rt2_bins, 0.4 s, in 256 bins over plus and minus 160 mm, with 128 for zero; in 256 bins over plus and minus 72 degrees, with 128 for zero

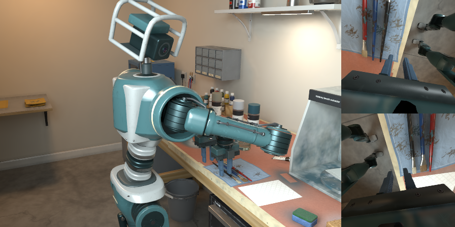R 338 -81 53, 5 -1 -100, 100 -1 5, 28. L 339 60 56, 4 0 -100, -100 0 -4, 28. Base. Camera -397 -1104 668, 41 87 -28, 90 -43 -1

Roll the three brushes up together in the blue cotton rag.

0 134 128 110 128 128 128 190 131 129 110 128 129 128 190 128 128 128
